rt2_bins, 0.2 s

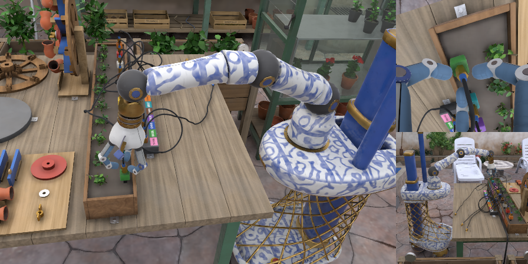R 698 136 133, 13 2 -99, 68 -73 7, 31, tips 0 -23 133, 21 11 133, -20 12 133. Base. Camera 699 810 805, -22 -75 -63, -97 21 9

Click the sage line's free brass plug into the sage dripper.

0 125 132 139 128 128 128 203 128 128 128 127 127 128 128 128 128 128 128 128
